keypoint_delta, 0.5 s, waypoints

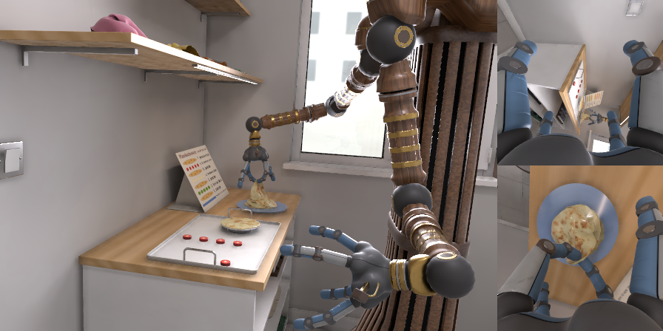R 64 387 1949, 11 99 -10, -74 15 65, 0, tips 0 -11 166, 127 0 172, 0 8 166, -127 0 172. L 152 368 844, -83 25 49, -51 -68 -53, 195, tips 0 110 179, 110 0 179, 0 -110 179, -110 0 179. Base. Camera 512, 1 16 99, 100 -5 0

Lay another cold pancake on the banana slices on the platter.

R486549508503499497496500503t500506496i500500500m500491495r500500500 L500500500500501498500500499m500500500 B499500500
